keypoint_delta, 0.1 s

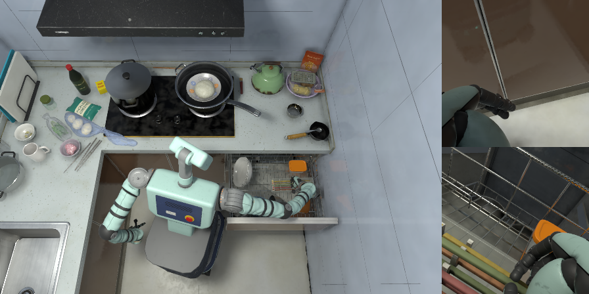R 467 1868 607, -30 95 -1, 1 2 100, 0, tips 15 30 90, 16 46 92, 6 37 56. L -531 1960 352, 27 78 56, 88 -43 18, 81, tips 13 10 103, 18 -89 104, 3 -89 105. Base. Camera 2390, 0 91 42, 100 0 0

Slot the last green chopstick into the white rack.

R499502499502500502502500502t500502499i501498499m500500500 L500500500 B500500500
